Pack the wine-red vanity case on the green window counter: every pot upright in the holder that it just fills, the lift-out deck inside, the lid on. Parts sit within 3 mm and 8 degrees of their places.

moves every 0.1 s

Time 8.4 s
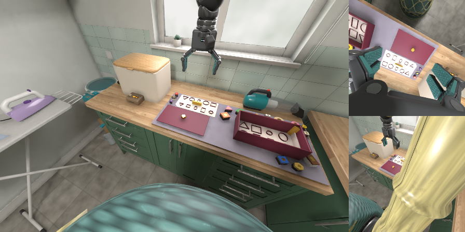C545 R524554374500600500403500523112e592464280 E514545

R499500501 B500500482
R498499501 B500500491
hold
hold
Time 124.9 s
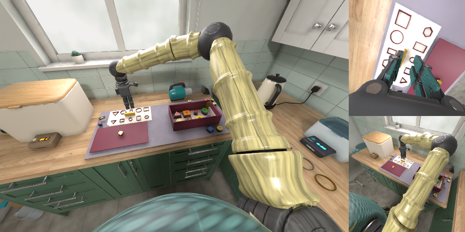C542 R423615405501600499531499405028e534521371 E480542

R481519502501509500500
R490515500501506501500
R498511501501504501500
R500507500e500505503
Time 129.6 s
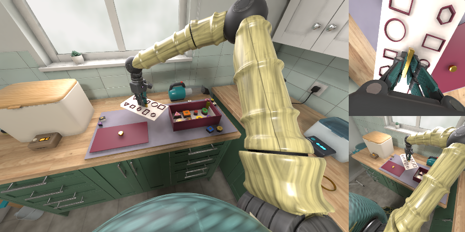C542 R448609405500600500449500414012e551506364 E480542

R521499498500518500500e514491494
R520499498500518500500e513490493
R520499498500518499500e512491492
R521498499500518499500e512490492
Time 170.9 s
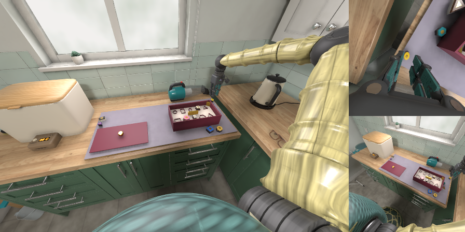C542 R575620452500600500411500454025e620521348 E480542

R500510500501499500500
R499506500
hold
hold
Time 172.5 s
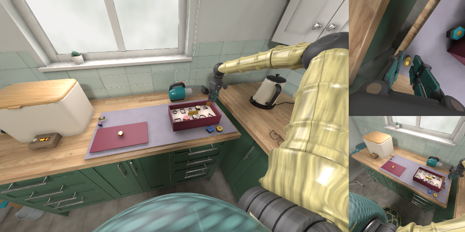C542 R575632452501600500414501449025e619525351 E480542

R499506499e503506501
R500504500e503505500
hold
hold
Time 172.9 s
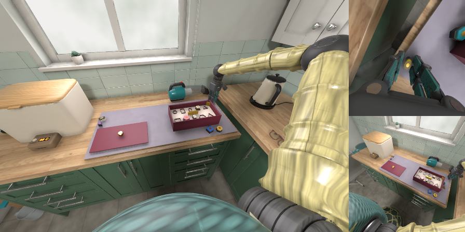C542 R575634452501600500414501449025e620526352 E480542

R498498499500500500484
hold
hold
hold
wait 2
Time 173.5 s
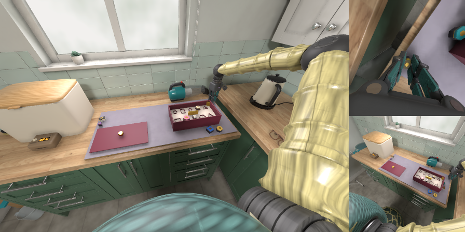C542 R575633452501600500414500449016e620526352 E480542

R499492500
R499483499
R499472499
R497465497500501500500
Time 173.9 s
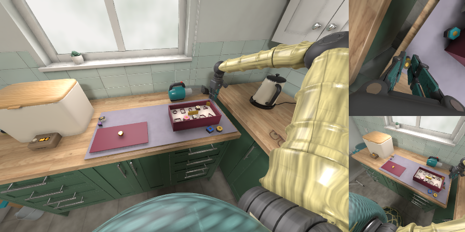C542 R575627452500600500414500449016e620524350 E480542

R491464493500503500500e502485490
R485468487499504500500e501484490
R475475479499505500500e499482490
R466481472500506500500e496480490
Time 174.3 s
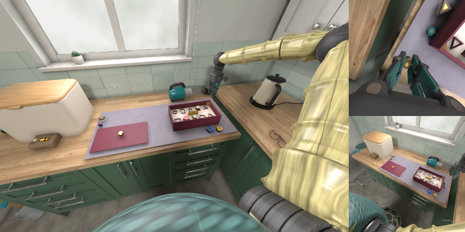C542 R570614449500600500412500453016e620516345 E480542

R460489467500507500500e494480491
R458494465499507500500e491481493
R457498465499508500500e489482495
R457499465499508500500e487482496
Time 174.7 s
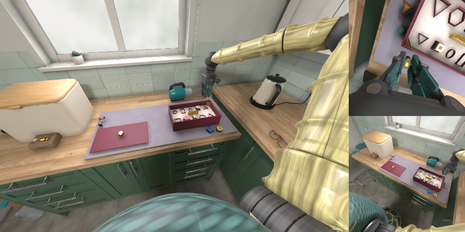C542 R554610434501600501407501463016e617507342 E480542

R457499464500507501500e485482497
R457499465500507501500e483482497
R462500469499506501500e483485499
R469500475499504500500e485488500
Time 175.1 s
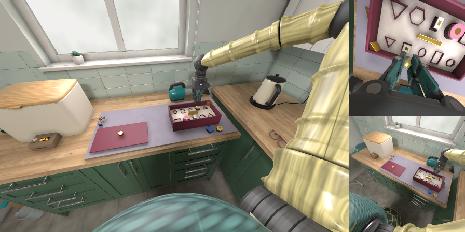C542 R534610418501600501403501474016e610499341 E480542

R478500482500503500500
R485500487500502501500
R490499492
R494499495
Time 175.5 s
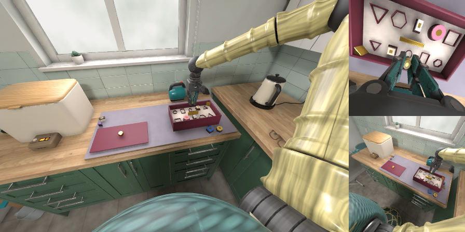C542 R527611412500600501403500477016e606496340 E480542

R497500498
hold
hold
hold
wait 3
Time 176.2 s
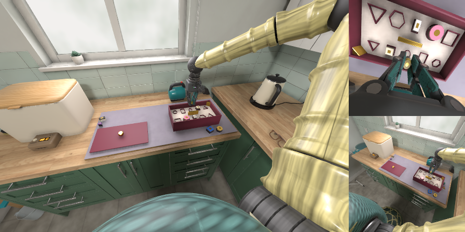C542 R526611411500600500403500477016e605496340 E480542

R499508500
R499517500500499500500
R499522501e498509510
R500521500e498509509
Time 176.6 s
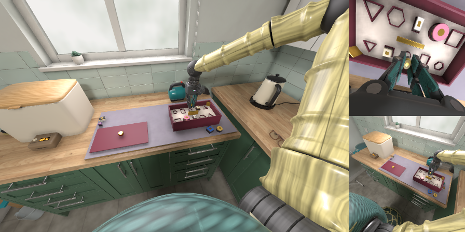C542 R526615411500600500403500476016e604498343 E480542

R500517499e498506506
R499511499e498504504
R499507499e498503503
R500504500e499502502
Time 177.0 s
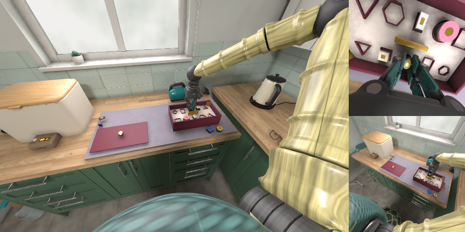C542 R526622411500600500403500476016e603500345 E480542

R500502500
hold
hold
R499500499500500500510
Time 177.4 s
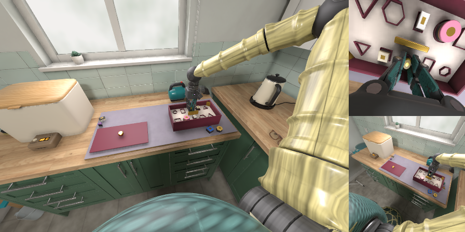C542 R526623411500600500403500476016e603500346 E480542

R499500499500500500509
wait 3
R500499500
hold
hold
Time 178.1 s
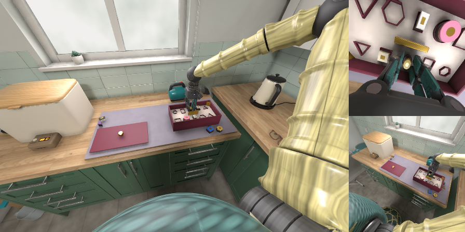C542 R526623411500600500403500476025e603500345 E480542

hold
R499493500
R499485500
R500476499
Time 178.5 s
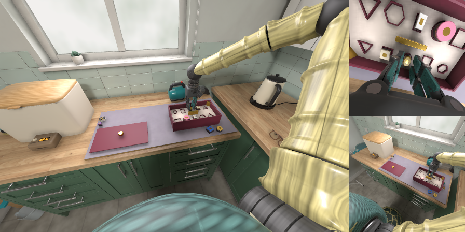C542 R526619411500600500403500476025e603499344 E480542

R502472497500499500500e509493488
R508475491500498500500e517495485
R517483484500496499516e523497482
R527490476500494500500
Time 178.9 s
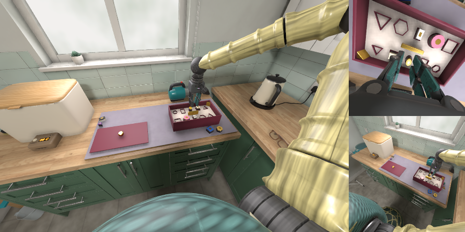C542 R531610406500600501404500472030e611496337 E480542

R534494470499493500500
R538497466499492500500e543508468
R539499465500491499500e546513465
R539501465500491499500e545516464
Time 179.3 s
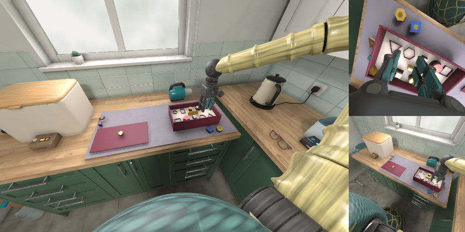C542 R546608394500600501408500462041e630500323 E480542

R537501466499491499500e544520464
R525500475499494499500e539532478
R514501486499497499500e537546492
R508502492499498499500e535560501
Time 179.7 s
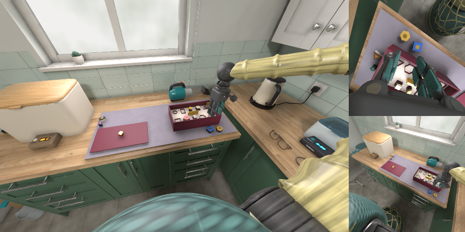C542 R558609383500600501412500453041e649515313 E480542

R508501494499498499500e534568502
R510501493e526561500
R510501492500499499500e519548497
R507500491500498499500e515540496
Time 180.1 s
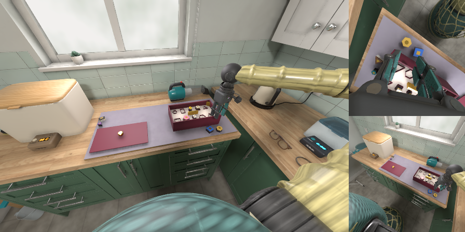C542 R562609380500600501413500451041e660540312 E480542

R507500491499498499500e513542497
R510505490499498499500e513551496
R514513487500497500500e513567492
R513520489500497500500e510561492
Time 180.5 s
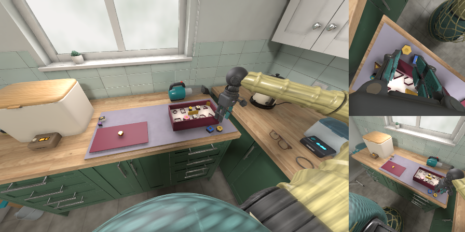C542 R567612375499600501415500447041e667564309 E480542

R507525494
R501525497
R498519498
R498512499
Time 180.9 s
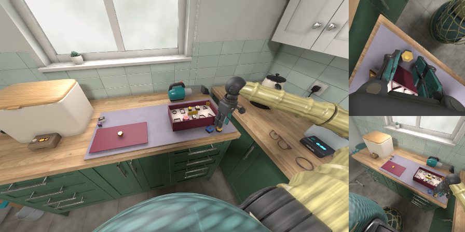C542 R568622374500600500415500447041e667576307 E480542

R498508499
R499504500
hold
hold
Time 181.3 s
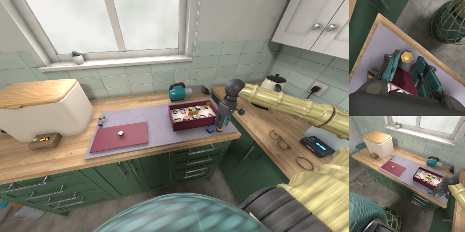C542 R569624374500600500415500447041e668578307 E480542

hold
hold
hold
hold
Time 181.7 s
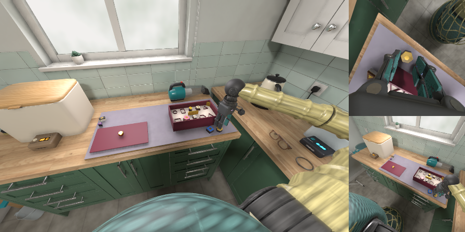C542 R569624374500600500415500447041e668578308 E480542

R499500499
R499500499
R498499499
hold
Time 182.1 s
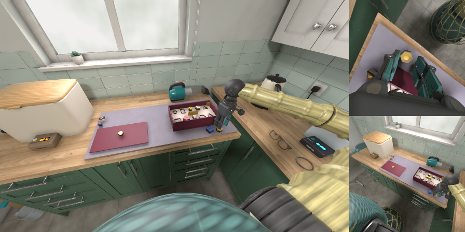C542 R568623374500600500415500447041e668577308 E480542

hold
hold
hold
hold
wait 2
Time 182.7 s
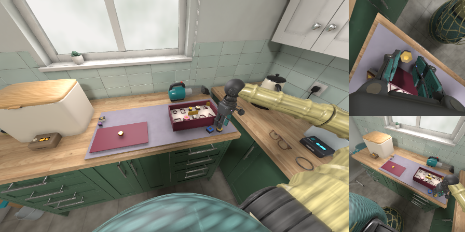C542 R568623374500600500415500447041e668577308 E480542

R501500500
hold
hold
hold
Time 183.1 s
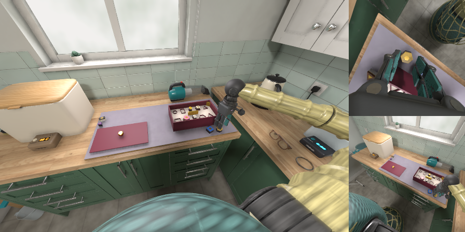C542 R569624374500600500415500447041e668578307 E480542

R501506499500499499500
R502513499
R501516500e502504498
R500516500e502500498
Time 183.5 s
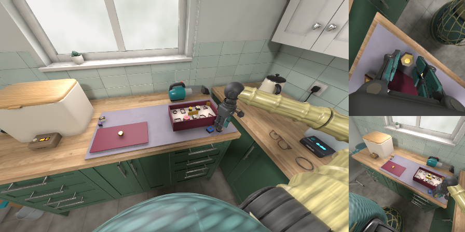C542 R569628374501600500416501446041e668580307 E480542

R500513499e502500498
R499508499e501501498
R500506499e500501500
R500504500e500500500
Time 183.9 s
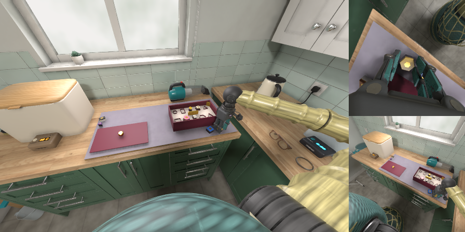C542 R569633374501600500416501446041e668580306 E480542

Re501500499
hold
hold
R499500500500500500483
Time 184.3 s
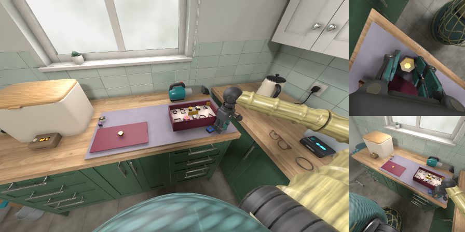C542 R569633374501600500416501446041e669580306 E480542

hold
hold
hold
hold
hold
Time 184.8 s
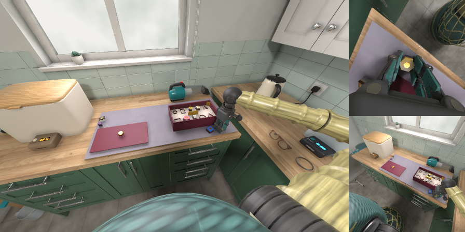C542 R569634374501600500416501446031e669579306 E480542

R499493500500500500490
R499485500
R500476499
R500468499
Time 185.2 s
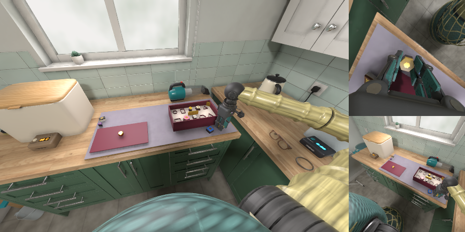C542 R570626374501600500416501446030e669579306 E480542

R499461500
R498458501
R495464503500503500500
R489474507500506500500e493474514
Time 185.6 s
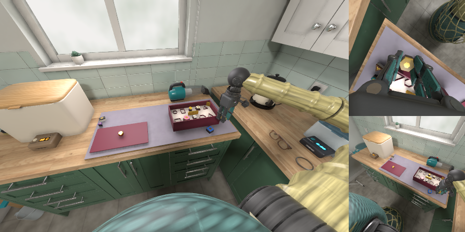C542 R568610375500600501414501448030e668572309 E480542

R480483515500509500500e487462521
R469488523499512500500e479449531
R462492527500513500500e472444534
R461498527501514500500e469451533
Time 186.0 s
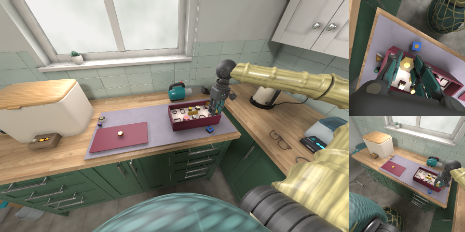C542 R555606384501600499407501464030e659552320 E480542

R466500523501513501500e471459527
R474504519501510501500e477470520
R485507513501507501500
R492509507501504501500
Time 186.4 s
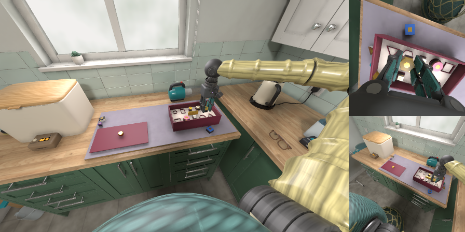C542 R545608392501600500403501477030e648538330 E480542

R496507503
R498505501
R499503500
hold
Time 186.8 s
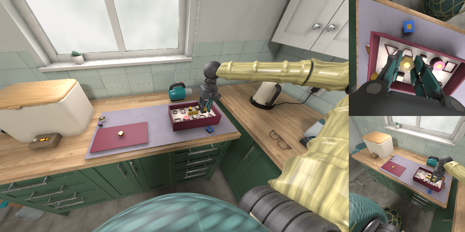C542 R544610393500600500403500477030e647538331 E480542

hold
hold
hold
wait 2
R500508499
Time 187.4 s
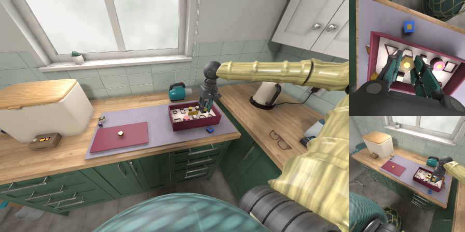C542 R544611393500600500403500477030e647538331 E480542

R500517499
R500522499
R500522499
R499517499
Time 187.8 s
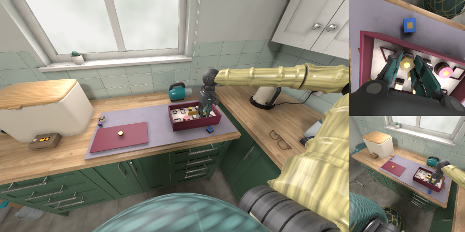C542 R545620392500600500403500477030e647540332 E480542

R499511499
R499506500
R500504500
hold
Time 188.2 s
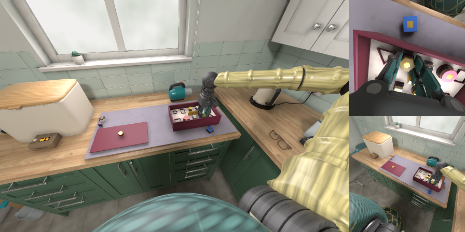C542 R545623392500600500403500477030e647540333 E480542

hold
R499499499
hold
R499500500500500500510
R499500500500500500509
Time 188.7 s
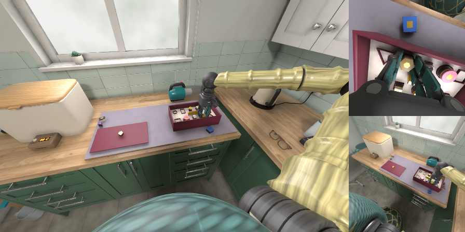C542 R545623392500600500403500477033e647540333 E480542

hold
hold
hold
hold
R500493500
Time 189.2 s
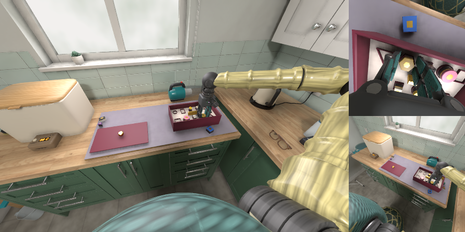C542 R544623392500600500403500477040e646540333 E480542

R500485499e502500497
R500477499500499500500e502498496
R500473498500497500500e502496495
R503475491500494500500e506500491
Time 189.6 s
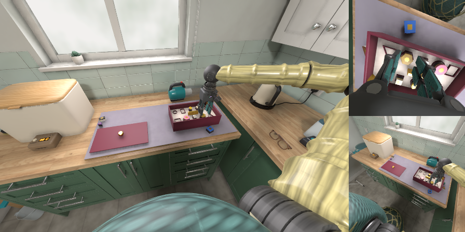C542 R545613392500600500403500474040e648539331 E480542

R507481482500491499503e512507487
R512489473500487500500
R515495468499485500500
R515502468499486500500
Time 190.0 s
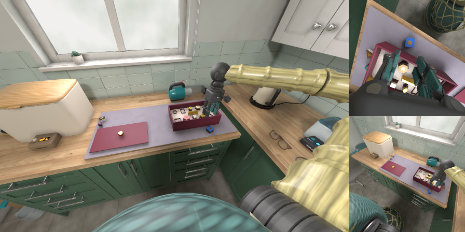C542 R551608380500600501410500456043e655546323 E480542

R511506473499488499500
R507509481499491499500
R504509490500495500500
R502508495500497500500
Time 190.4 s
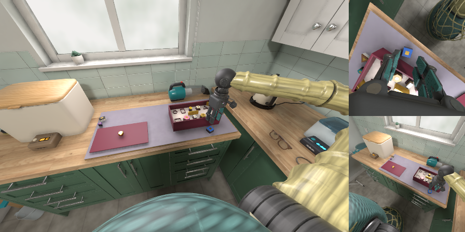C542 R554612373500600501415500447043e661555318 E480542

R500506498
R499504499
hold
hold
hold
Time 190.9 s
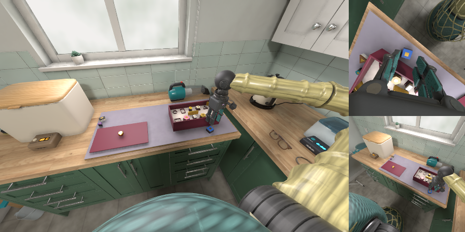C542 R554614373500600500416500445043e661556318 E480542

hold
hold
hold
R499507500
R499516500
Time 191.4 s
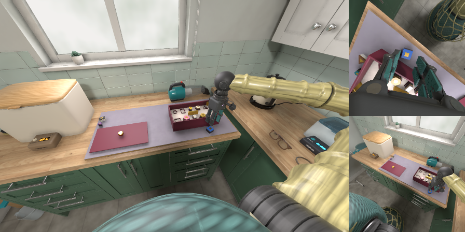C542 R554615373500600500416500446043e661556318 E480542

R499526500
R500531500
R500529500
R499523499
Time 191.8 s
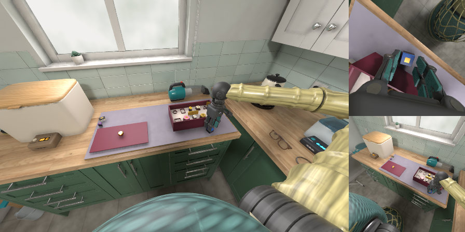C542 R554628373500600500416500445043e661558319 E480542

R499516499
R499512499
R500508499
R500504500
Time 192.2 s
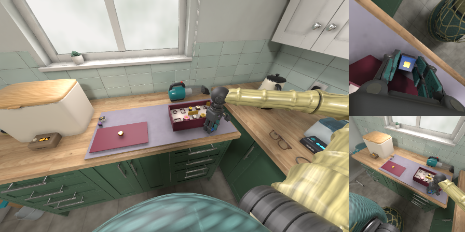C542 R554633373500600500416500445043e660558320 E480542

R499501500
R499500500
hold
R500500499500500500483
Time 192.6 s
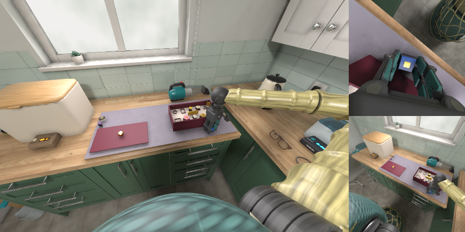C542 R554633373500600500416500445043e660558320 E480542

hold
hold
hold
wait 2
R499492500500500500490
